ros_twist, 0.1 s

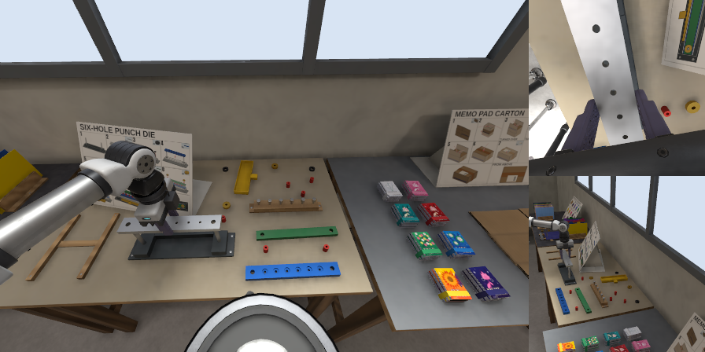R 554 243 139, 0 0 -100, 100 1 0, 44. Base. Camera 252 -2 612, 71 -2 -71, -3 -100 0

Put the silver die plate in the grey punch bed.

twist: {linear: {x: 0.000, y: -0.005, z: -0.058}, angular: {x: 0.00, y: 0.00, z: 0.00}}
gripper: {position: 0.034}
cmd_vel: {linear: {x: 0.000, y: 0.000}, angular: {z: 0.00}}
